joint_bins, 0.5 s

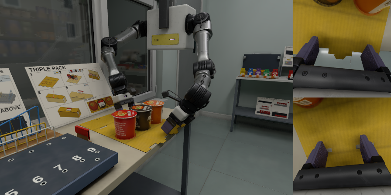R joints 70 4 -114 55 -76 39 -40, 566 51 26, 2 39 -92, 100 -7 -1, 72. L joints 37 15 2 46 44 -95 73, 587 308 30, -5 -57 -82, -100 8 0, 94. Torso joints 485. Base. Camera 1227 600 321, -81 -53 -24, -55 84 0

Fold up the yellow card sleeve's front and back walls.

124 126 129 121 128 127 124 195 130 127 128 119 127 134 123 255 128 128 128 128
